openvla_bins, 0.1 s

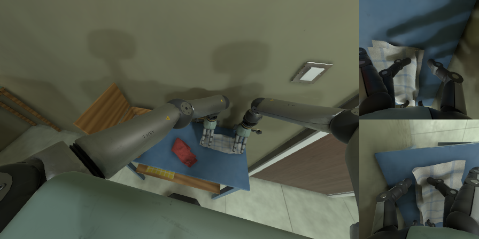R 379 124 797, 0 61 79, -24 77 -60, 32, tips 0 -26 145, 23 101 131, 0 24 146, -23 101 131. L 190 85 830, 0 62 78, 23 -76 61, 34, tips 0 27 145, 23 -102 129, 0 -25 146, -23 -101 131. Base. Camera 728, 0 -62 -79

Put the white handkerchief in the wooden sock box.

128 123 119 128 128 128 66 128 128 128 128 128 128 128 128 128 128 128 128 127 123 119 128 128 128 69 128 128 128 128 128 128 128 128 128 128 128 128 128 128 128
